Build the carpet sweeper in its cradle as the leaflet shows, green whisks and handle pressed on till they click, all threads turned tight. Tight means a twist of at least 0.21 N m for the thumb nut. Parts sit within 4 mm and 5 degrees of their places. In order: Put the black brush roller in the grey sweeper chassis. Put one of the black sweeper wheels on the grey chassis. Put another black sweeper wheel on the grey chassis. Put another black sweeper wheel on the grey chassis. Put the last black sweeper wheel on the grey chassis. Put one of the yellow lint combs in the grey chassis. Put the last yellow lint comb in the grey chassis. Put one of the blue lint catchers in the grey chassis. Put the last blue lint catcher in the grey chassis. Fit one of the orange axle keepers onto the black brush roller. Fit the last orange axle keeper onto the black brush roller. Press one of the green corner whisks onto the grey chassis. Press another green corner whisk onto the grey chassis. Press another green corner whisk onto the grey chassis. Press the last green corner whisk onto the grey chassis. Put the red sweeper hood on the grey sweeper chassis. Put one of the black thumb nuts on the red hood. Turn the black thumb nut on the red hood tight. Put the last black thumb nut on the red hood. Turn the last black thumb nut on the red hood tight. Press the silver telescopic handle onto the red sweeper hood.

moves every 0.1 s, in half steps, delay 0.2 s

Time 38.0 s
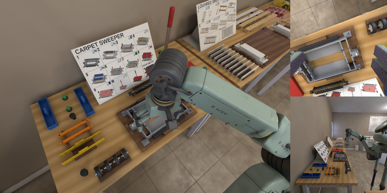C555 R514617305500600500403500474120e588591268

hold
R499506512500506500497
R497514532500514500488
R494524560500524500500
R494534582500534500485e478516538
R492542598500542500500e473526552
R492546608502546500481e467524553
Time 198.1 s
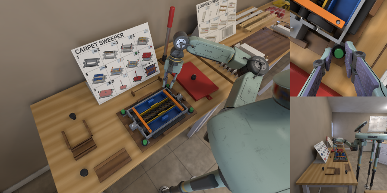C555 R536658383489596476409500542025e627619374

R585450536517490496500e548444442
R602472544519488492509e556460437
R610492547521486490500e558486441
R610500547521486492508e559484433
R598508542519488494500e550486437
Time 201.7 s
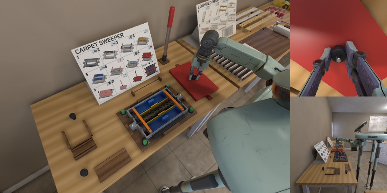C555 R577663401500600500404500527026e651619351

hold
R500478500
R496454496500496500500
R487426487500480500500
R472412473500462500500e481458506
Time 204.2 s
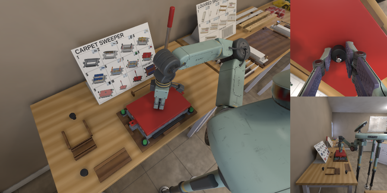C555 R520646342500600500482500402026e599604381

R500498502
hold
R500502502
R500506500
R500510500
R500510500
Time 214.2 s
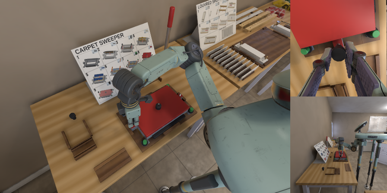C555 R489647321500600500535500406026e552610381

R500512500
R500512500
R500512500
R500512500
hold
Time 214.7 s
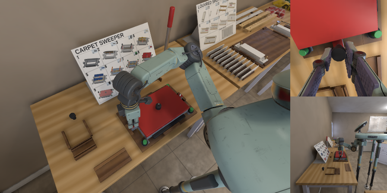C555 R489650321500600500535500406026e551611382

R500502500
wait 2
R500502500500546500500
R500502500500592500500
R500502500500616500500
R500502500500616500500e517464490
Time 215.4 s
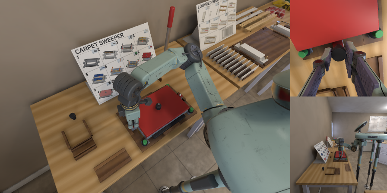C555 R489651321500600500515500401026e553608381

R500502500500618500500e511478493
R500500500500616500500e502494498
R500500500500620500500e496508502
R500500500500618500500e498502500
R500500500500618500500e500500500
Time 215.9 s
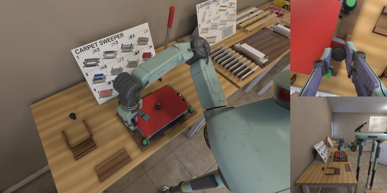C555 R489651321500600500423500436026e556603380

R500500500500614500500e500498500
R500500500500614500500e498500500
R500500500500618500500e498502500
R500500500500618500500e498504500
R500500500500616500500e502496498
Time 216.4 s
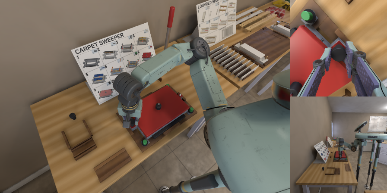C555 R489651321500600500406500534026e556603380

R500500500500618500500e500496498
R498500500500616500500e498504502
R498500500500616500500e500500500
R500500500500616500500e500500500
R500500500500616500500e504494498
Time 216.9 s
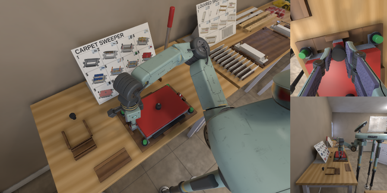C555 R489651321500600500481500598026e556603380

R500500500500616500500e502498500
R500500500500618500500e498506502
R500500500500616500500e500502502
R500500500500620500500e502498500
R500500500500618500500e502498500
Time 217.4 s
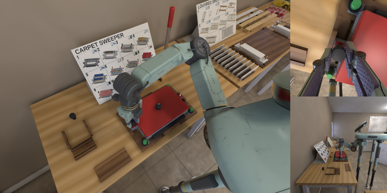C555 R489651321500600500575500566026e556603380

R500498500500618500500e504492498
R500498500500602500510
R500498500500522500500
R500500500500436500500e485538513
R500502500500390500500
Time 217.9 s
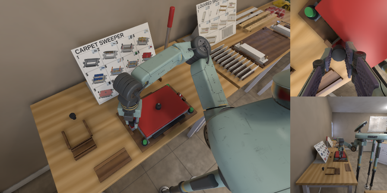C555 R489651321500600500598500478029e557600379

R500502500500380500500
R500498498500380500500e481534508
R500500500500380500500e492516503
R500500500500380500500e498502500
R500500500500382500500e500496498
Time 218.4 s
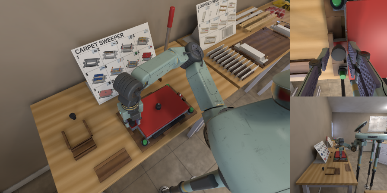C555 R489651321500600500573500568036e552611382

R500500500500378500500e496504500
R500500500500380500500e500500500
R500500500500380500500e500496498
R500500500500378500500e500498500
R500500500500380500500e502498500
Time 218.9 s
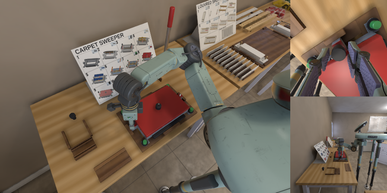C555 R489651321500600500476500597036e552611382

R500500500500378500500e498508502
R500500500500380500500e500502500
R500500500500380500500e502494498
R500500500500382500500e500498500
R500500500500378500500e502500502
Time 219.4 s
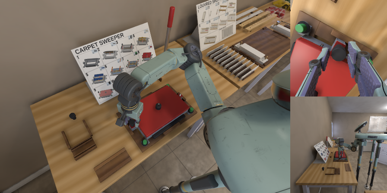C555 R489651321500600500403500526036e552611382

R500500500500380500500e498506502
R500500500500380500500e500500500
R500500500500380500500e502494498
R500500500500380500500e500500500
R500500500500380500500e500500500
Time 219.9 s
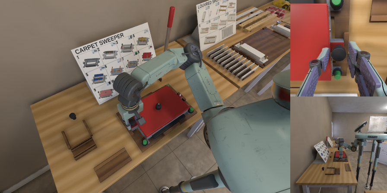C555 R489651321500600500431500427036e552611382

R500500500500380500500e498506502
R500500500500378500500e498502500
R500500500500386500485
R500500500500426500500
R500500500500470500500
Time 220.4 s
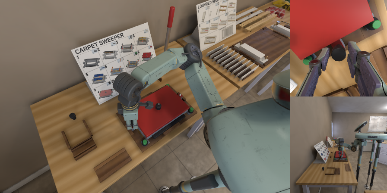C555 R489651321500600500531500405036e551613382

R500500500
R500500500
hold
R500500500500502500493
R500500500500502500504
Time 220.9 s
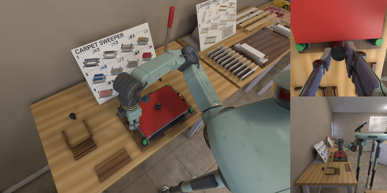C555 R489651321500600500551500414026e550615383

hold
hold
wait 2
R500500500500546500500e515470495
R500500500500594500500
R500500500500618500500
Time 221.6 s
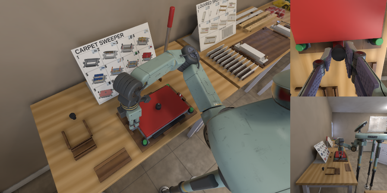C555 R489651321500600500541500409026e551613382

R500500500500620500500
R500500500500622500500e515468489
R500500500500622500500e502492496
R500500500500622500500e498500500
R500500500500620500500e498502500
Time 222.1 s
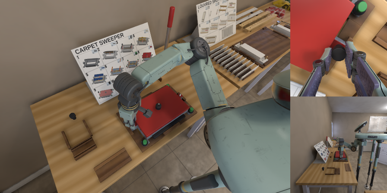C555 R489651321500600500440500420026e556603380

R500500500500622500500e500498498
R498500500500622500500e502494498
R498500500500620500500e498500500
R500500500500622500500e496508502
R500500500500618500500e502498500
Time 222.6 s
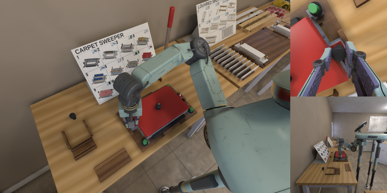C555 R489651321500600500401500514026e556603380

R500500500500618500500e502496500
R500500500500622500500e500498500
R500500500500620500500e500500500
R500500500500618500500e500504502
R500500502500620500500e498508502
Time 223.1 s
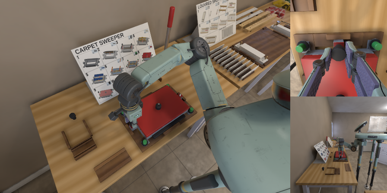C555 R489651321500600500464500593026e556603380

R500500502500620500500e502498500
R500500500500622500500e502498500
R500500500500622500500e500500500
R500500500500622500500e502500500
R500500500500622500500e500504502
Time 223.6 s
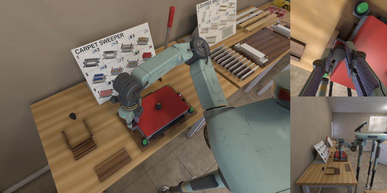C555 R489651321500600500564500577026e556603380

R500500500500622500500e502496500
R500500500500622500500e504494498
R500500500500604500510e509482495
R500500500500524500500
R500500500500438500500
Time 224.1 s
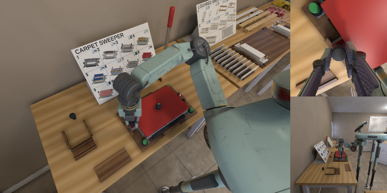C555 R489651321500600500599500484028e556602379

R500502500500390500500e472558515
R500500500500378500500
R500500498500380500500e483532506
R500500500500380500500e492512501
R500500500500378500500e498502500
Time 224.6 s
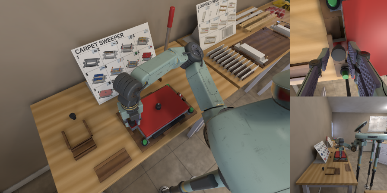C555 R489651321500600500579500561036e552611382

R500500500500378500500e504492498
R500500500500380500500e500498500
R500500500500380500500e500500500
R500500500500380500500e500500500
R500500500500380500500e500500500
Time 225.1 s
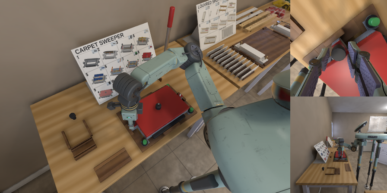C555 R489651321500600500484500599036e551611382

R500500500500378500500e504496500
R500500500500380500500e500502500
R500500500500380500500e500500500
R500500500500380500500e498502500
R500500500500378500500e498502500
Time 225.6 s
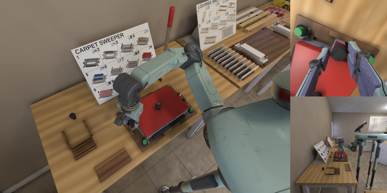C555 R489651321500600500406500534036e552611382

R500500500500378500500e502498500
R500500500500378500500e502498500
R500500500500380500500e498502500
R500500500500378500500e500500500
R500500500500380500500e502498500
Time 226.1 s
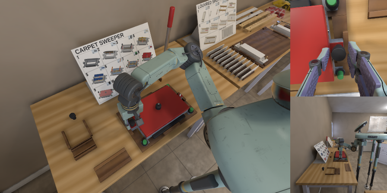C555 R489651321500600500425500433036e552612382

R500500500500380500500e500498498
R500500500500380500500e500498498
R500500500500380500500e494506499
R500500500500386500485
R500500500500428500500
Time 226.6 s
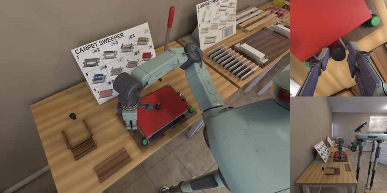C555 R489651321500600500523500403036e552612382

hold
R500500500502496500500
hold
hold
R500500500500500500493
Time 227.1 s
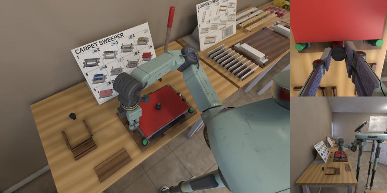C555 R489651321500600500553500415026e550615383

hold
hold
hold
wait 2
R500500500500548500500
R500500500500596500500e525450492
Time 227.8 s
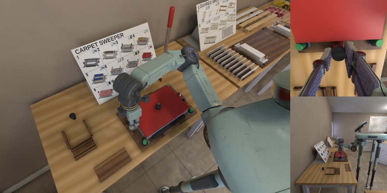C555 R489651321500600500553500415026e550615383

R500500500500618500500
R500500500500620500500
R500500500500620500500e517468492
R500500500500622500500e509484495
R500500500500620500500e504494498
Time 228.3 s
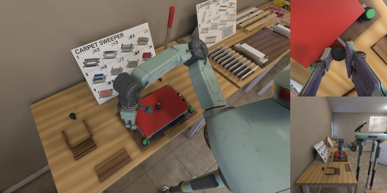C555 R489651321500600500460500408026e556604380

R500500500500620500500e500502500
R500500500500618500500e498506502
R500500500500622500500e500500500
R500500500500622500500e500498500
R500500500500622500500e502498500
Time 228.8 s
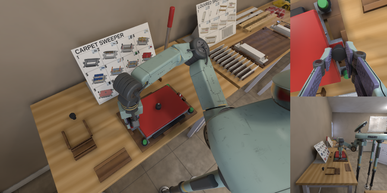C555 R489651321500600500400500490026e556603380

R500500500500620500500e500500500
R500500500500622500500e498506502
R500500500500622500500e498506502
R500500500500620500500e500498498
R500500500500622500500e500498500
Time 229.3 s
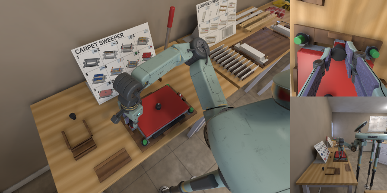C555 R489651321500600500444500583026e556604380

R500500500500622500500e500496498
R500500500500622500500e500498500
R500500500500622500500e498506502
R500500500500620500500e502496498
R500500500500622500500e502496498
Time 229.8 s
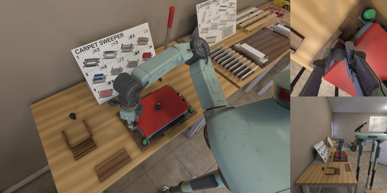C555 R489651321500600500545500589026e556603380

R500500500500620500500e498502500
R500500500500620500500e498504502
R500500500500622500500e500500500
R500500500500602500510
R500500500500526500500e496504500
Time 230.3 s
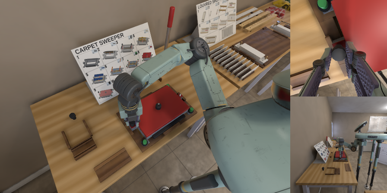C555 R489652321500600500600500502026e556603380

R500500500500438500500
R500502500500388500500
R500500500500378500500
R500500498500378500500e485526505
R500500500500378500500e498506502
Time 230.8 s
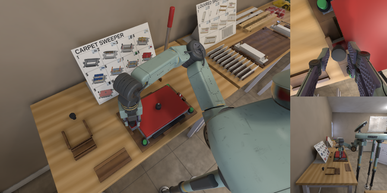C555 R489652321500600500591500542036e552610382

R500500500500382500500e496504500
R500500500500380500500e500500500
R500500500500380500500e500496498
R500500500500378500500e502498500
R500500500500380500500e502498500
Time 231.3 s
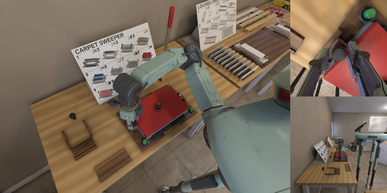C555 R489652321500600500505500600036e552611382

R500500500500382500500e498506502
R500500500500378500500e500498500
R500500500500378500500e504494500
R500500500500380500500e500500500
R500500500500380500500e502498500
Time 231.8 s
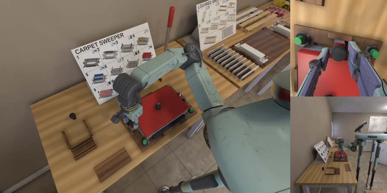C555 R489652321500600500415500553036e552611382

R500500500500380500500e498508502
R500500500500380500500e498502500
R500500500500376500500e502496500
R500500500500378500500e500498500
R500500500500380500500e502498500
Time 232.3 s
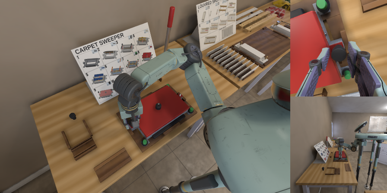C555 R489652321500600500413500450036e552611382

R500500500500380500500e498504500
R500500500500378500500e500502500
R500500500500378500500e500502500
R500500500500380500500e496508502
R500500500500388500485
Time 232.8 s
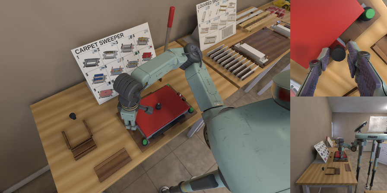C555 R489652321500600500502500400036e552612382

R500500500500426500500
R500500500500470500500
R500500500
hold
hold
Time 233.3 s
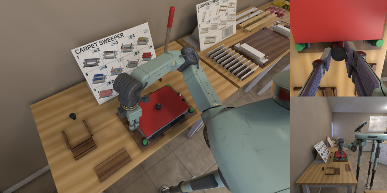C555 R489652321500600500553500415026e549616383

R500500500500500500493
R500500500500500500504
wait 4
R500500500500548500500e513472495
R500500500500596500500
R500500500500618500500
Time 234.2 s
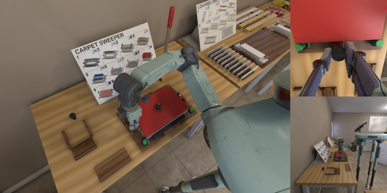C555 R489652321500600500543500410026e550614383

R500500500500618500500
R500500500500622500500e517460488
R500500500500620500500e509480493
R500500500500622500500e502494498
R500500500500620500500e496506502
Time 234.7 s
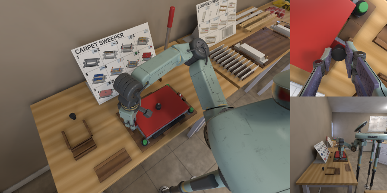C555 R489652321500600500442500419026e556603380

R500500500500622500500e500496498
R500500500500618500500e500496498
R500500500500622500500e498502500
R500500500500620500500e498504502
R500500500500622500500e500500500
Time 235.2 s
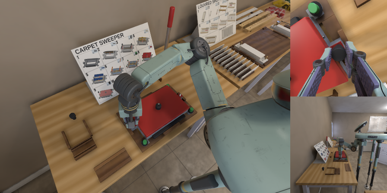C555 R489652321500600500401500511026e556603380

R500500500500620500500e500498500
R500500500500622500500e502496498
R500500500500620500500e500500500
R500500500500620500500e498506502
R500500500500618500500e502496500
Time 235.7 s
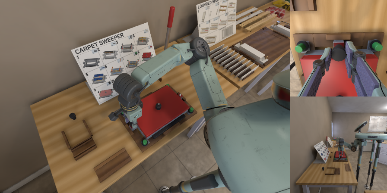C555 R489652321500600500463500593026e556603380

R500500500500620500500e502498500
R500500500500620500500e500504502
R500500500500620500500e500502500
R500500500500622500500e500500500
R500500500500622500500e502498500
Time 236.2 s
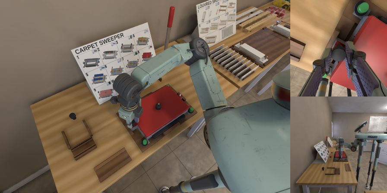C555 R489652321500600500563500578026e556603380

R500500500500620500500e502496498
R500500500500620500500e500502500
R500500500500606500510e504494498
R500500500500522500500
R500500500500436500500e481536510
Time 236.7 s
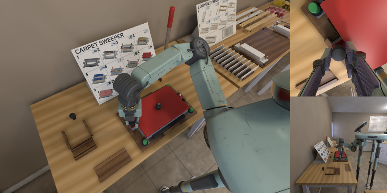C555 R489652321500600500599500485026e556603380

R500500500500386500500
R500502500500376500500e479542510
R500500500500374500500e487526505
R500500500500374500500e496504500
R500500500500376500500e500496498
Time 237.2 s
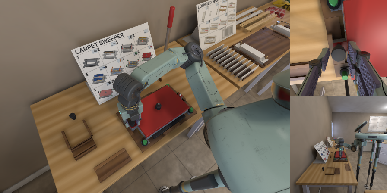C555 R489652321500600500577500564036e552612382

R500500500500374500500e500498500
R500500500500376500500e500500500
R500500500500376500500e498502500
R500500500500374500500e500500500
R500500500500374500500e500500500
